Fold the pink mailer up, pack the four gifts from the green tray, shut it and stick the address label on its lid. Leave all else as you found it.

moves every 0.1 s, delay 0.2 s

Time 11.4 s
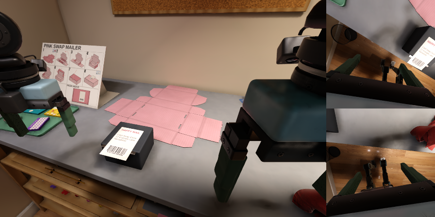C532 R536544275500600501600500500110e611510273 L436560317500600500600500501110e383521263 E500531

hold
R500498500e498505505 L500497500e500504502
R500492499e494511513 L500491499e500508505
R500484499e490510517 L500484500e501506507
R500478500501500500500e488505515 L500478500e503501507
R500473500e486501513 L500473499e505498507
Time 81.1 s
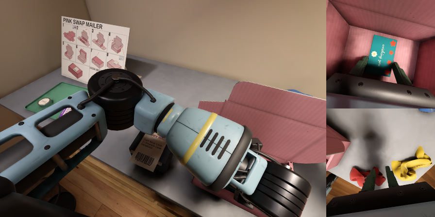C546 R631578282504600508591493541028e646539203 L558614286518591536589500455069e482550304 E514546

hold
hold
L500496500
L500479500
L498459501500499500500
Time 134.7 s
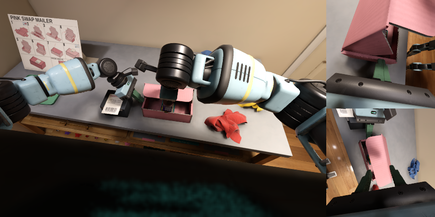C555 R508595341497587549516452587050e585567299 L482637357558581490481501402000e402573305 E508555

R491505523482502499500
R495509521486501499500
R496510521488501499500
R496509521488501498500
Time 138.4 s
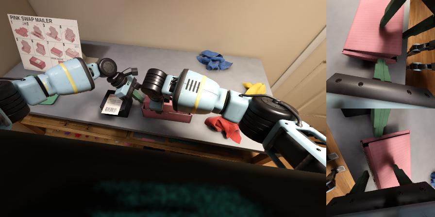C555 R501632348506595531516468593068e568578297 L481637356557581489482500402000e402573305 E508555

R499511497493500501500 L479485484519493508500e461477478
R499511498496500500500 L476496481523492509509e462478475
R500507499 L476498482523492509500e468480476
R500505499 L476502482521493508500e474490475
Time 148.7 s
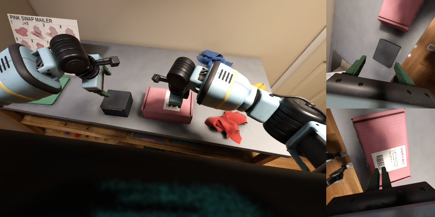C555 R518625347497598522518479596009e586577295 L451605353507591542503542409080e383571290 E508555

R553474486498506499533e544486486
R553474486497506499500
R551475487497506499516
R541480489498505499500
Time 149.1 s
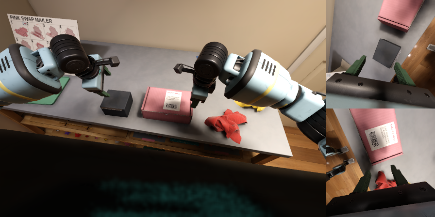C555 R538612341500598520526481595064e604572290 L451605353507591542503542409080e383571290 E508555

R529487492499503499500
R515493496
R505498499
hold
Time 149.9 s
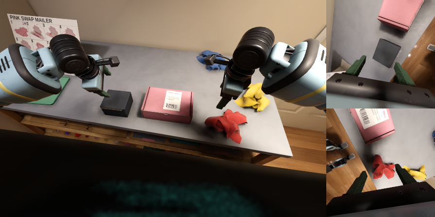C555 R557603336502598517532483593080e618567283 L451605353507591542503542409080e383571290 E508555

hold
hold
hold
hold
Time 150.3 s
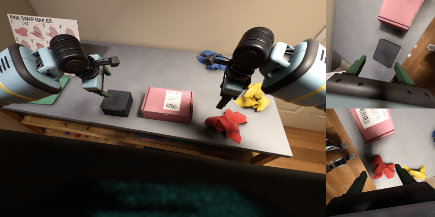C555 R557603336502598517532483593080e618567283 L451605353507591542503542409080e383571290 E508555

done
